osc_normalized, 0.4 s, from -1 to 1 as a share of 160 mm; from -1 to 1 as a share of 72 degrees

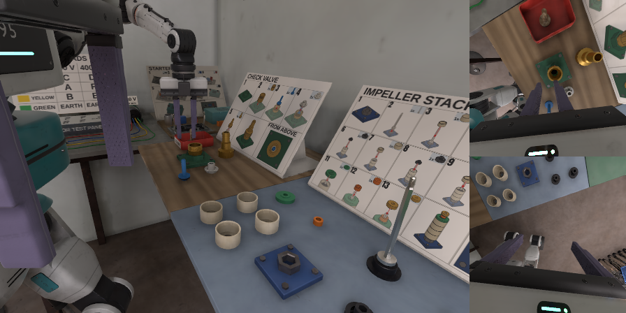R 358 -227 227, 0 0 -100, 0 -100 0, 128. L 354 327 101, 0 1 -100, 99 15 0, 32. Base. Camera 471 -412 330, 4 92 -38, 100 -4 2

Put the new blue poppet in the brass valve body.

[0.000, 0.000, 0.000, 0.000, 0.000, 0.000, -1.00, 0.029, -0.521, -0.032, 0.003, 0.003, -0.077, 0.51, 0.000, 0.000, 0.000]
